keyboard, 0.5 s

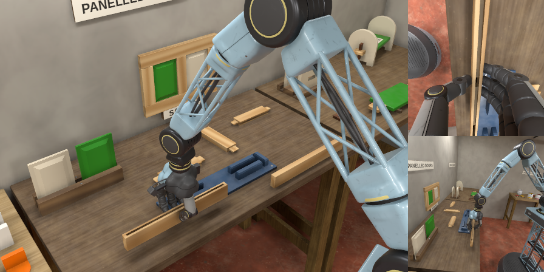R -84 889 930, -6 100 7, -60 -10 79, 14, tips 0 -20 175, 30 18 178, 0 18 178, -30 18 178. Base. Camera 1814, -1 56 83, 100 1 0

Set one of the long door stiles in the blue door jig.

> d70 r26 w101 x14
